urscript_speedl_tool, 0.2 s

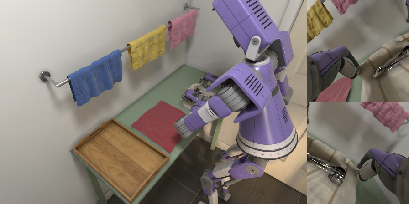R 324 924 1197, -46 80 39, -61 -60 52, 0, tips 16 40 122, 17 55 124, 7 45 63, -10 43 56. L 185 923 1035, -46 80 40, 60 60 -52, 0, tips 16 -40 123, 16 -55 124, 7 -45 63, -10 -44 56. Base. Camera 972, -1 68 74, 100 2 0

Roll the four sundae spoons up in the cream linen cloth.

speedl(in_tool([-0.001, -0.036, -0.018, -0.37, -0.01, -0.01]), a=5) # right
rq_move(255) # right
set_thumb([0.000, 0.000, 0.000]) # right
set_index([0.000, 0.000, 0.000]) # right
set_middle([0.000, 0.000, 0.000]) # right
set_ring([0.000, 0.000, 0.000]) # right
speedl(in_tool([0.000, 0.038, -0.017, 0.42, -0.01, 0.01]), a=5) # left
rq_move(253) # left
set_thumb([0.000, 0.000, 0.000]) # left
set_index([0.000, 0.000, 0.000]) # left
set_middle([0.000, 0.000, 0.000]) # left
set_ring([0.000, 0.000, 0.000]) # left
set_base([0.000, 0.000, 0.00])
